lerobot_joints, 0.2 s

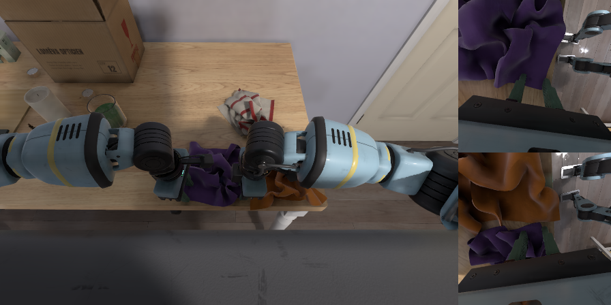R joints 78 25 -83 107 -120 84 -13, 390 -38 785, -1 13 -99, -100 -5 0, 30. L joints 87 38 -93 114 65 -74 -20, 387 111 785, -1 -14 -99, -99 14 -1, 34. Torso joints 440. Base. Head 0 58. Camera 163 0 1338, 53 0 -85, 0 -100 0
{"right_j1.pos": 78.1, "right_j2.pos": 24.8, "right_j3.pos": -83.1, "right_j4.pos": 107.2, "right_j5.pos": -120.4, "right_j6.pos": 83.8, "right_j7.pos": -12.7, "right_grip.pos": 27, "left_j1.pos": 86.6, "left_j2.pos": 37.6, "left_j3.pos": -93.2, "left_j4.pos": 113.9, "left_j5.pos": 65.3, "left_j6.pos": -73.5, "left_j7.pos": -19.8, "left_grip.pos": 31, "t1.pos": 440.4, "forward.pos": 0.0, "left.pos": 0.0, "turn_left.pos": 0.0, "pan.pos": 0.0, "tilt.pos": 58.3}

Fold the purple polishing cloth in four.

{"right_j1.pos": 78.0, "right_j2.pos": 24.7, "right_j3.pos": -83.1, "right_j4.pos": 106.8, "right_j5.pos": -120.3, "right_j6.pos": 83.6, "right_j7.pos": -12.9, "right_grip.pos": 21, "left_j1.pos": 86.5, "left_j2.pos": 37.6, "left_j3.pos": -93.3, "left_j4.pos": 113.8, "left_j5.pos": 65.1, "left_j6.pos": -73.3, "left_j7.pos": -19.9, "left_grip.pos": 22, "t1.pos": 440.1, "forward.pos": 0.1, "left.pos": 0.0, "turn_left.pos": 0.0, "pan.pos": 0.0, "tilt.pos": 58.3}
